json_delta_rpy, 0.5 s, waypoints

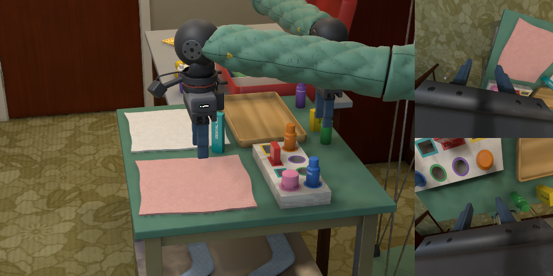R 482 170 118, 0 0 -100, 0 -100 0, 48. L 835 454 213, 0 0 -100, 0 -100 0, 50. Camera 1027 1651 805, -15 -89 -43, -98 17 -1

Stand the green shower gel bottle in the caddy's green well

{"right": {"position": {"x": -44.9, "y": -95.6, "z": -13.4}, "rotation": {"roll": -0.2, "pitch": 0.2, "yaw": -0.1}, "grip": 0.45}, "left": {"position": {"x": 0.4, "y": -0.3, "z": 0.0}, "rotation": {"roll": 0.1, "pitch": 0.0, "yaw": 0.0}}}
